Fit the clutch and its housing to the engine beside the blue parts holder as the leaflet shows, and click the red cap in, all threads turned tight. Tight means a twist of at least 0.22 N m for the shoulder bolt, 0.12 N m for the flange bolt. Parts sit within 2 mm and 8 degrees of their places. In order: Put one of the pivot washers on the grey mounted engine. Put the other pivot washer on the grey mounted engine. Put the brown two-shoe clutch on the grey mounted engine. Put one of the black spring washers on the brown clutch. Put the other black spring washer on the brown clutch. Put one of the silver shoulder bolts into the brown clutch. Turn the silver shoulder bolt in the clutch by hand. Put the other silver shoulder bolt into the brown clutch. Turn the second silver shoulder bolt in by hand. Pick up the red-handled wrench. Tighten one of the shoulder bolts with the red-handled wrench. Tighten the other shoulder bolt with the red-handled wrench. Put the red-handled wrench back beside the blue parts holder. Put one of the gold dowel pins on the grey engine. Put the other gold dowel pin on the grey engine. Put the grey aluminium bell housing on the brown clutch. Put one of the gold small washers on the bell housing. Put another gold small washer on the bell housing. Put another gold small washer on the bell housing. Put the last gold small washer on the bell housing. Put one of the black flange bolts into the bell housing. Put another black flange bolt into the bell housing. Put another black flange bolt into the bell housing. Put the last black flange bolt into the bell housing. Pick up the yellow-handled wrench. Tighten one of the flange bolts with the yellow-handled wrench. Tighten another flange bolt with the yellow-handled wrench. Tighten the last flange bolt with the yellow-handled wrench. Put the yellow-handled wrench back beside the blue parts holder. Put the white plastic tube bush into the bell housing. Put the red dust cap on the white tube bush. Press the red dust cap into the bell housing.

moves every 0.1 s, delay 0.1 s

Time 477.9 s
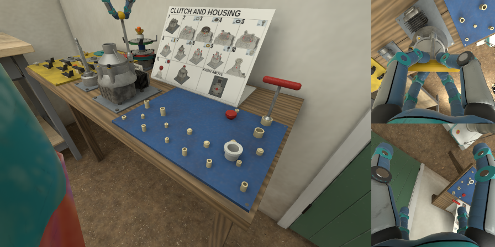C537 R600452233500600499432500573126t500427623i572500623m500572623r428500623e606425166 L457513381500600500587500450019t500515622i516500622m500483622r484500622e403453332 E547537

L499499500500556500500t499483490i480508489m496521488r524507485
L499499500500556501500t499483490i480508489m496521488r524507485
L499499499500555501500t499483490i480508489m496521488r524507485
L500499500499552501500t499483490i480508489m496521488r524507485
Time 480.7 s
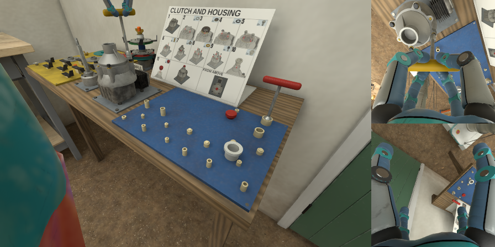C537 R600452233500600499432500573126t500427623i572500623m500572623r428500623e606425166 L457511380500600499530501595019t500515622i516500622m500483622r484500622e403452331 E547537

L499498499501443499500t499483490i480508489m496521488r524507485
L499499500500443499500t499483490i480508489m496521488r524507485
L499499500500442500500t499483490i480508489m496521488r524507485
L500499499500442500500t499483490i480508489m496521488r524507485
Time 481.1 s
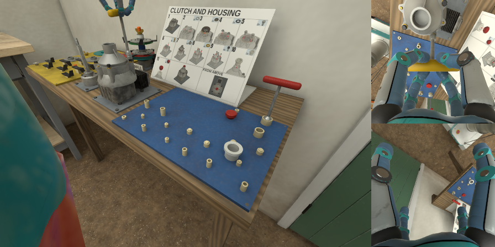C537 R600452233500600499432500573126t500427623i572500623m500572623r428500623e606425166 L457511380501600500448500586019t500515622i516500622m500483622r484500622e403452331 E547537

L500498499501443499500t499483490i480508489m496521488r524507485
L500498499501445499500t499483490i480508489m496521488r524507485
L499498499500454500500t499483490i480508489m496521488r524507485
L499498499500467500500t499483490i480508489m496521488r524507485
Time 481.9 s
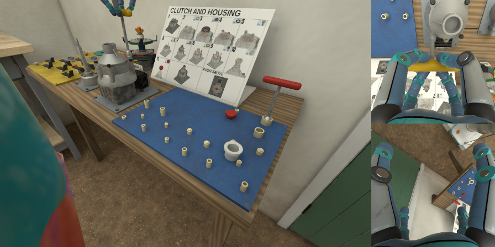C537 R600452233500600499432500573126t500427623i572500623m500572623r428500623e606425166 L457511380500600500401500487019t500515622i516500622m500483622r484500622e403452331 E547537

Lt499483490i480508489m496521488r524507485
Lt499483490i480508489m496521488r524507485
L500500500t499483490i480508489m496521488r524507485
L500501500t499483490i480508489m496521488r524507485
L500502499t499483490i480508489m496521488r524507485
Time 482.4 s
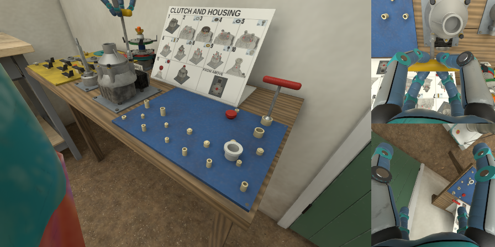C537 R600452233500600499432500573126t500427623i572500623m500572623r428500623e606425166 L457511380500600500401500487019t500515622i516500622m500483622r484500622e403452332 E547537

L500503499t499483490i480508489m496521488r524507485
L500503499t499483490i480508489m496521488r524507485
Lt499483490i480508489m496521488r524507485
Lt499483490i480508489m496521488r524507485
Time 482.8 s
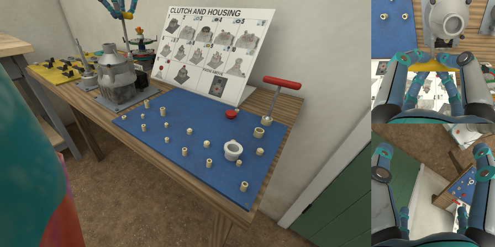C537 R600452233500600499432500573126t500427623i572500623m500572623r428500623e606425166 L457513380500600500401500487019t500515622i516500622m500483622r484500622e403452332 E547537

L499500500t499483490i480508489m496521488r524507485
Lt499483490i480508489m496521488r524507485
L499500500500501499500t499483490i480508489m496521488r524507485
L499500499500511499500t499483490i480508489m496521488r524507485
L500500499500523500500t499483490i480508489m496521488r524507485
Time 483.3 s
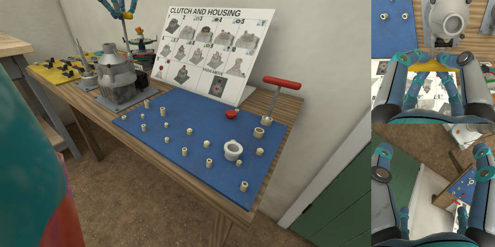C537 R600452233500600499432500573126t500427623i572500623m500572623r428500623e606425166 L457513381501600500401501490019t500515622i516500622m500483622r484500622e403452332 E547537

L500500500500537501500t499483490i480508489m496521488r524507485
L500500500499548501500t499483490i480508489m496521488r524507485
L500500500499554500500t499483490i480508489m496521488r524507485
L500500500499556500500t499483490i480508489m496521488r524507485e501497500
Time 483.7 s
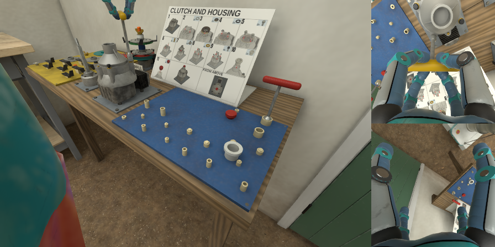C537 R600452233500600499432500573126t500427623i572500623m500572623r428500623e606425166 L457513381500600500411500546019t500515622i516500622m500483622r484500622e403453332 E547537

L500500499500557501500t499483490i480508489m496521488r524507485
L500500499500557500500t499483490i481508489m496521488r524507485
L499500499499556500500t499483490i481508489m496521488r524507485
L499500500499555501500t499483490i481508489m496521488r524507485
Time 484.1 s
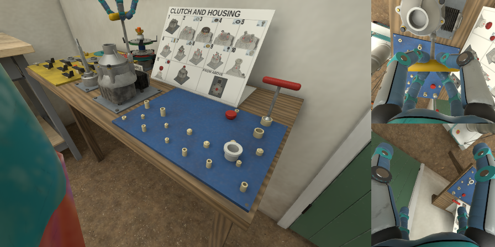C537 R600452233500600499432500573126t500427623i572500623m500572623r428500623e606425166 L457513381500600500474500597019t500515622i516500622m500483622r484500622e403452332 E547537

L500500500500555501500t499483490i481508489m496521488r524507485
L500500499500556500500t499483490i481508489m496521488r524507485
L499500499499556500500t499483490i481508489m496521488r524507485
L499500499499556501500t499483490i481508489m495521488r524507485
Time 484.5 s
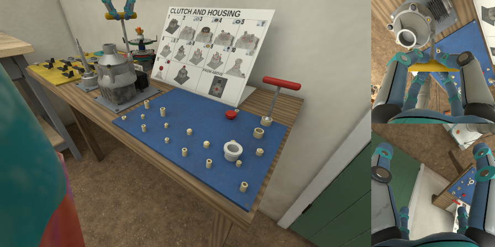C537 R600452233500600499432500573126t500427623i572500623m500572623r428500623e606425166 L458513381500600500553500585019t500515622i516500622m500483622r484500622e403452332 E547537

L499500500499556501500t499483490i481508489m495521487r524507485
L500500500499555501500t499483490i481508489m495521487r524507485
L499500499499555500500t499483490i481508489m495521487r524507485
L499500499500556500500t499483490i481508489m495521488r524507485
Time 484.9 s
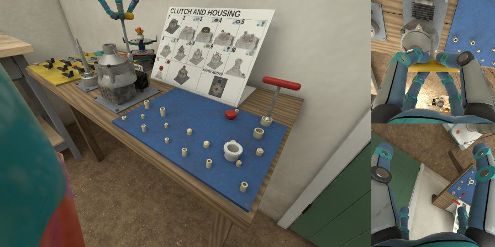C537 R600452233500600499432500573126t500427623i572500623m500572623r428500623e606425166 L458513381500600500598500519019t500515622i516500622m500483622r484500622e403453332 E547537

L499500499500556500500t499483490i481508489m495521488r524507485
L499500500500555501500t499483490i481508489m495521488r524507485
L499500500499555501500t499483490i481508489m495521488r524507485
L500500500499556501500t499483490i481508489m495521488r524507485
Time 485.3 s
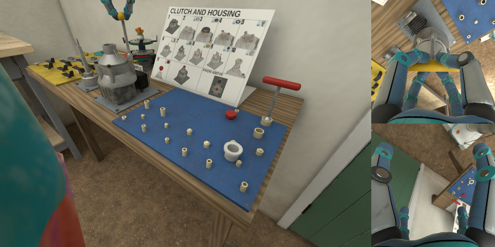C537 R600452233500600499432500573126t500427623i572500623m500572623r428500623e606425166 L457513381500600500581500441019t500515622i516500622m500483622r484500622e403453332 E547537

L500500500500556501500t499483490i481508489m495521488r524507485
L499500500500555500500t499483490i481508489m495521488r524507485
L499500500499555500500t499483490i481508489m495521488r524507485
L500500500499553501500t499483490i481508489m495521488r524507485
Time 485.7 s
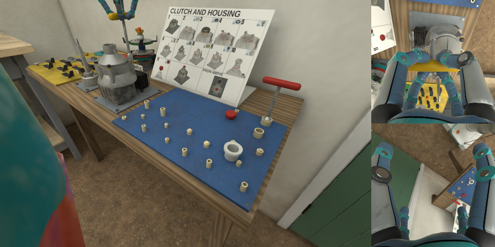C537 R600452233500600499432500573126t500427623i572500623m500572623r428500623e606425166 L457513381500600500513500401019t500515622i516500622m500483622r484500622e403453332 E547537

L500500500500543501500t499483490i481508489m495521488r524507485e502497500
L500500499500531500500t499483490i481508489m495521488r524507485
L500499499500514500500t499483490i481508489m495521488r524507485
L499499500500499500500t499483490i481508489m495521488r524507485
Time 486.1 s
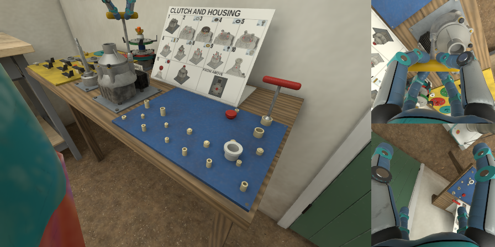C537 R600452233500600499432500573126t500427623i572500623m500572623r428500623e606425166 L458513381500600500457500410019t500515622i516500622m500483622r484500622e403452332 E547537

L500497500500494500500t499483490i481508489m495521488r524507485
L500494500500493500500t499483490i481508489m495521488r524507485
L500494500501480499500t499483490i481508489m495521488r524507485
L499496499501464499500t499483490i481508489m495521488r524507485
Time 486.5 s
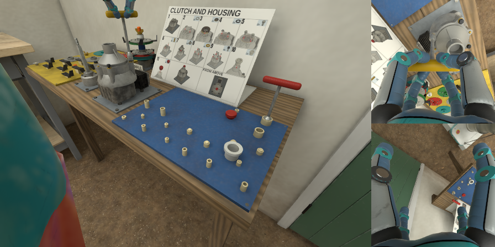C537 R600452233500600499432500573126t500427623i572500623m500572623r428500623e606425166 L458512381500600500467500406019t500515622i516500622m500483622r484500622e403452332 E547537

L499497499500452500500t499483490i481508489m495521488r524507485
L499498500500446500500t499483490i481508489m495521488r524507485
L500498500501443499500t499483490i481508489m495521488r524507485
L500498499501443499500t499483490i481508489m495521488r524507485
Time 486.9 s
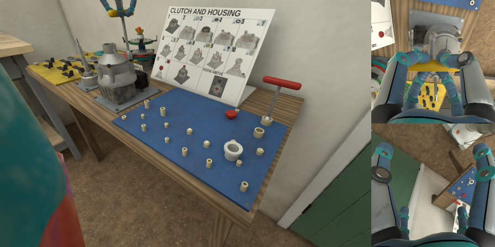C537 R600452233500600499432500573126t500427623i572500623m500572623r428500623e606425166 L457512381499600500537500407019t500515622i516500622m500483622r484500622e403452332 E547537

L499498499501443499500t499483490i481508489m495521488r524507485
L499498499500442500500t499483490i481508489m495521488r524507485
L499498499500442500500t499483490i481508489m495521488r524507485
L500499499501443499500t499483490i481508489m495521488r524507485
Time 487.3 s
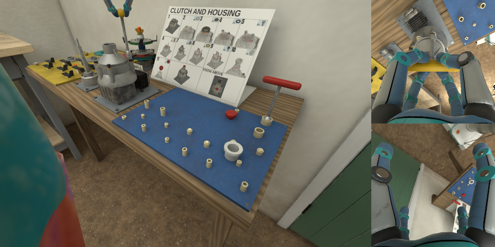C537 R600452233500600499432500573126t500427623i572500623m500572623r428500623e606425166 L457511381499600500594500467019t500515622i516500622m500483622r484500622e403452332 E547537

L500499500501443499500t499483490i481508490m495521488r524507485
L499498500501442499500t499483490i481508490m495521488r524507485
L499498499500442500500t499483490i481508489m495521488r524507485
L499498499500443500500t499483490i481508489m495521488r524507485
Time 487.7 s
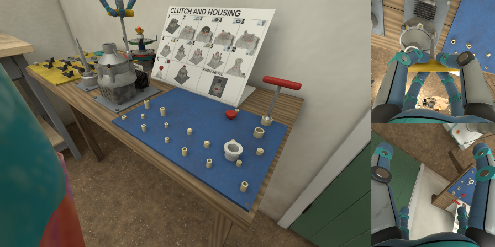C537 R600452233500600499432500573126t500427623i572500623m500572623r428500623e606425166 L457511381500600500587500549019t500515622i516500622m500483622r484500622e403452332 E547537

L500499499501443499500t499483490i481508489m495521488r524507485
L500499500501442499500t499483490i481508489m495521488r524507485
L499498499500442500500t499483490i481508489m495521488r524507485
L499498499500443500500t499483490i481508489m495521488r524507485
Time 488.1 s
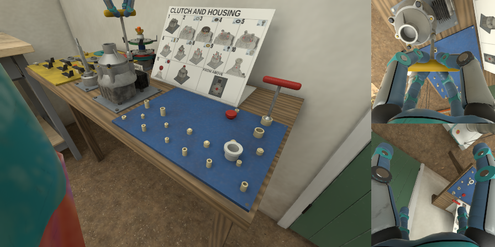C537 R600452233500600499432500573126t500427623i572500623m500572623r428500623e606425166 L457511381500600500520500598019t500515622i516500622m500483622r484500622e403452332 E547537

L500499499501443499500t499483490i481508489m495521488r524507485
L500499499501442499500t499483490i481508489m495521488r524507485
L499498499500442500500t499483490i481508489m495521488r524507485e502496500
L499498500500443500500t499483490i481508489m495521488r524507485
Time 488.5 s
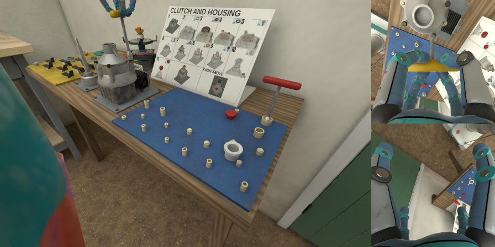C537 R600452233500600499432500573126t500427623i572500623m500572623r428500623e606425166 L457512380500600500440500580019t500515622i516500622m500483622r484500622e403452332 E547537

L500497500501443499500t499483490i481508489m495521488r524507485
L499499499501444499500t499483490i481508489m495521488r524507485
L499499499500454499500t499483490i481508489m495521488r524507485
L499499500500467500500t499483490i481508489m495521488r524507485
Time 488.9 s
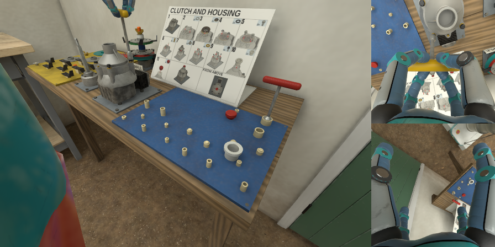C537 R600452233500600499432501573126t500427623i572500623m500572623r428500623e606425166 L457511380500600500401500511019t500515622i516500622m500483622r484500622e403451331 E547537

L500498500500482500500t499483490i481508489m495521488r524507485
Lt499483490i481508489m495521488r524507485
Lt499483490i481508489m495521488r524507485
Lt499483490i481508489m495521488r524507485
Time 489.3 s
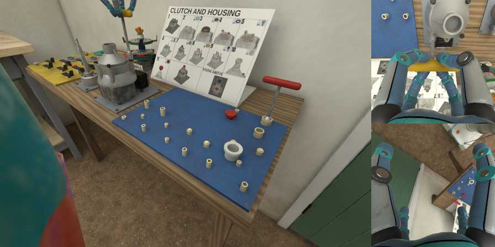C537 R600452233500600499432500573126t500427623i572500623m500572623r428500623e606425166 L457511380500600500401500488019t500515622i516500622m500483622r484500622e403451331 E547537

L499499499500500500500t499483490i481508489m495521488r524507485
Lt499483490i481508489m495521488r524507485
Lt499483490i481508489m495521488r524507485
L499500500t499483490i481508489m495521488r524507485
L499502500t499483490i481508489m495521488r524507485
L499503499t499483490i481508489m495521488r524507485
L500502499t499483490i481508489m495520488r524507485
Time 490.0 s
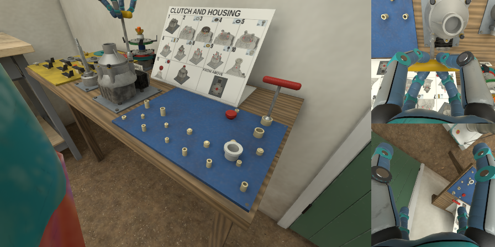C537 R600452233500600499432500573126t500427623i572500623m500572623r428500623e606425166 L457512381500600500401500488019t500515622i516500622m500483622r484500622e403452331 E547537

Lt499483490i481508489m495520488r524507485
L499500500t499483490i481508489m495521488r524507485
Lt499483489i481508489m495521488r524507485
L499500499t499483489i481508489m495520488r524507485
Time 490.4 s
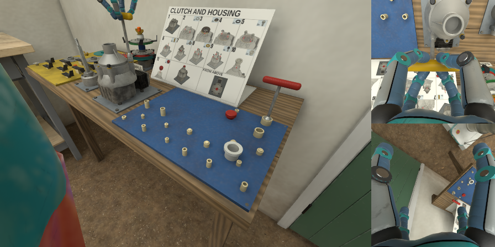C537 R600452233500600499432500573126t500427623i572500623m500572623r428500623e606425166 L457513381500600500401500488018t500515622i516500622m500483622r484500622e403452332 E547537

L500500499500502500500t499483490i481508489m495520488r524507485
L500500499500511500500t499483490i481508489m495520488r524507485
L500499500500523500500t499483490i481508489m495521488r524507485
L499499500500537501500t499483490i481508489m495521488r524507485
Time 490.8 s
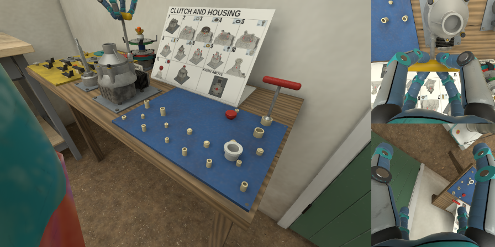C537 R600452233500600499432500573126t500427623i572500623m500572623r428500623e606425166 L457513380500600500400500499019t500515622i516500622m500483622r484500622e403452331 E547537

L500500500499548501500t499483490i481508489m495521488r524507485
L500499499499553501500t499483490i481508489m495520488r524507485
L500499499500555500500t499483490i481508489m495520488r524507485
L500500500500556500500t499483490i481508489m495521488r524507485
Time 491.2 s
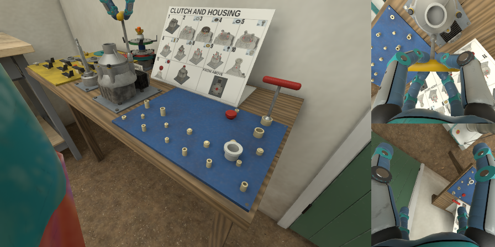C537 R600452233500600499432500573126t500427623i572500623m500572623r428500623e606425166 L457513380500600500423500564019t500515622i516500622m500483622r484500622e403452332 E547537

L500500500499555501500t499483490i481508489m495521488r524507485
L500500499499555501500t499483490i481508489m495521488r524507485
L500500499499556500500t499483490i481508489m495521488r524507485
L499499499500556500500t499483490i481508489m495521488r524507485
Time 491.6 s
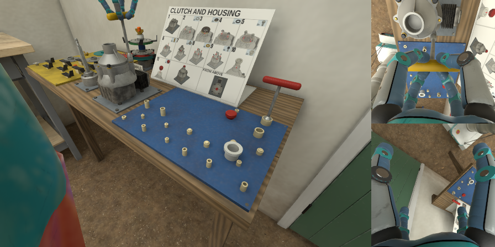C537 R600452233500600499432500573126t500427623i572500623m500572623r428500623e606425166 L457513381500600500495500600018t500515622i516500622m500483622r484500622e403452332 E547537

L499500500500555500500t499483490i481508489m495521488r524507485
L500500500499555501500t499483490i481508489m495521488r524507485
L500500499499555501500t499483490i481508489m495521488r524507485
L500500499500556500500t499483490i481508489m495521488r524507485
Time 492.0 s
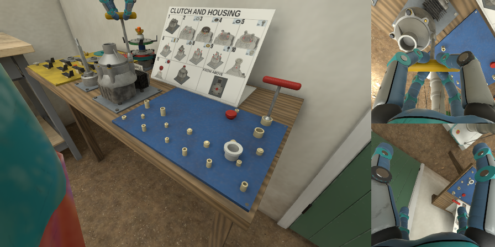C537 R600452233500600499432500573126t500427623i572500623m500572623r428500623e606425166 L458513381500600500569500572019t500515622i516500622m500483622r484500622e403453332 E547537

L499499499500556500500t499483490i481508490m495521488r524507485
L499499500499555501500t499483490i481508490m495521488r524507485
L499500500499555501500t499483490i481508490m495521488r524507485
L500500500499556500500t499483490i481508489m495521488r524507485e501498500
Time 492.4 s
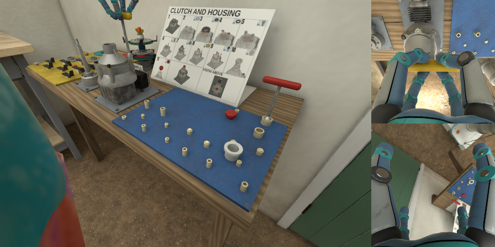C537 R600452233500600499432500573126t500427623i572500623m500572623r428500623e606425166 L458513381500600500600500499019t500515622i516500622m500483622r484500622e403453332 E547537

L499499499499556500500t499483490i481508489m495521488r524507485
L499499499500555500500t499483490i481508489m495521488r524507485
L499500500500555501500t499483490i481508489m495521488r524507485
L500500500500555501500t499483490i481508490m495521488r524507485
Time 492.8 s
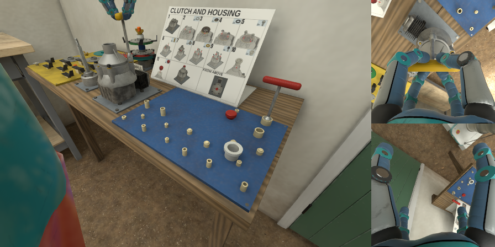C537 R600452233500600499432500573126t500427623i572500623m500572623r428500623e606425166 L457513380500600500567500426019t500515622i516500622m500483622r484500622e403452332 E547537

L500499500499555501500t499483490i481508490m495521488r524507485
L500500500499555500500t499483490i481508490m495521488r524507485
L500500500500553500500t499483490i481508489m495521488r524507485
L499500499500543500500t499483490i481508489m495521488r524507485
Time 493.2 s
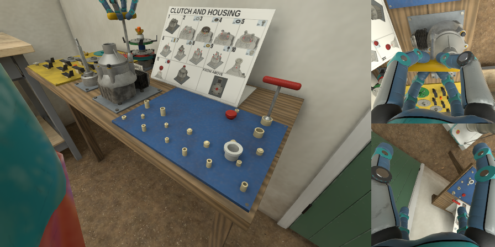C537 R600452233500600499432500573126t500427623i572500623m500572623r428500623e606425166 L458513381500600500493500400019t500515622i516500622m500483622r484500622e403453332 E547537

L499500499500531501500t499483490i481508489m495521488r524507485
L500499500500514500500t499483490i481508489m495521488r524507485
L500499500500500500500t499483490i481508490m495521488r524507485
L500497500500494500500t499483490i481508490m495521488r524507485
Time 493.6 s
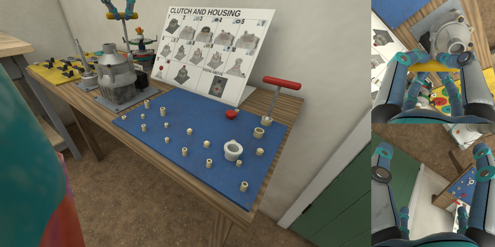C537 R600452233500600499432500573126t500427623i572500623m500572623r428500623e606425166 L457513381500600500458500409019t500515622i516500622m500483622r484500622e403453332 E547537

L500494499500492500500t499483490i481508490m495521488r524507485
L500494499500480500500t499483490i481508489m495521488r524507485
L499495499500464500500t499483490i481508489m495521488r524507485
L499497500501452499500t499483490i481508489m495521488r524507485
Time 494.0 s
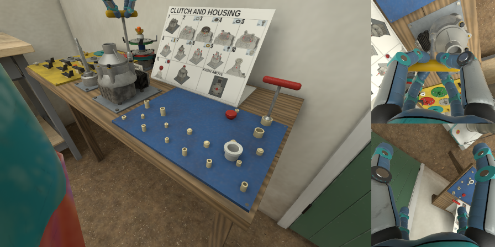C537 R600452233500600499432500573126t500427623i572500623m500572623r428500623e606425166 L458512380500600500480500402019t500515622i516500622m500483622r484500622e403453332 E547537

L499498500501446499500t499483490i481508489m495521488r524507485
L499498499500443499500t499483490i481508489m495521488r524507485
L500498499500443499500t499483490i481508489m495521488r524507485
L500499500501443500500t499483490i481508489m495521488r524507485
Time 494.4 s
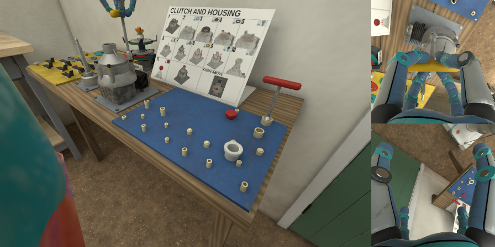C537 R600452233500600499432500573126t500427623i572500623m500572623r428500623e606425166 L457512380500600500557500418019t500515622i516500622m500483622r484500622e403453332 E547537

L499499500501442500500t499483490i481508489m495521488r524507485
L499498499501442499500t499483490i481508489m495521488r524507485e500497499
L499498499501443499500t499483490i481508489m495521488r524507485
L500498499500443499500t499483490i481508489m495521488r524507485
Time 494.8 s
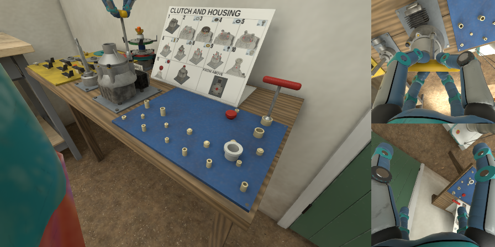C537 R600452233500600499432501573126t500427623i572500623m500572623r428500623e606425166 L457512380500600500599500488019t500515622i516500622m500483622r484500622e403452332 E547537

L499499499500442499500t499483490i481508489m495521488r524507485
L499499500500442500500t499483490i481508489m495521488r524507485
L499498500501443500500t499483490i481508489m495521488r524507485
L500498499501443500500t499483490i481508489m495521488r524507485
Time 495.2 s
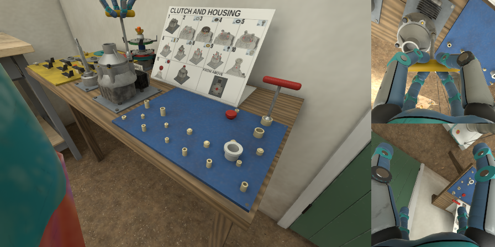C537 R600452233500600499432500573126t500427623i572500623m500572623r428500623e606425166 L457512380500600499574500567019t500515622i516500622m500483622r484500622e403452332 E547537

L499498499501442499500t499483490i481508489m495521488r524507485
L499499499500442499500t499483490i481508489m495521488r524507485
L499499499500443499500t499483490i481508489m495521488r524507485
L500498500500443500500t499483490i481508489m495521488r524507485
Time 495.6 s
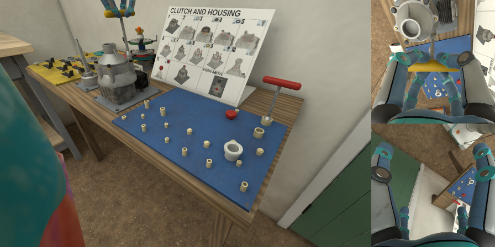C537 R600452233500600499432500573126t500427623i572500623m500572623r428500623e606425166 L457512380501600500499500600019t500515622i516500622m500483622r484500622e403452331 E547537

L500498500501442500500t499483490i481508489m495521488r524507485
L500498499501442500500t499483490i481508489m495521488r524507485
L499498499500443499500t499483490i481508489m495521488r524507485
L499498499500443499500t499483490i481508489m495521488r524507485e500495498
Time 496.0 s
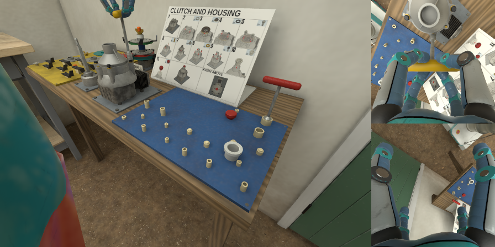C537 R600452233500600499432500573126t500427623i572500623m500572623r428500623e606425166 L457512380500600500424500565019t500515622i516500622m500483622r484500622e403452332 E547537

L499499500500445500500t499483490i481508489m495521488r524507485
L500498500501454500500t499483491i481508490m495521488r524507485
L499499499500466500500t499483491i481508490m495521488r524507485
L499498499500482499500t499483490i481508489m495521488r524507485
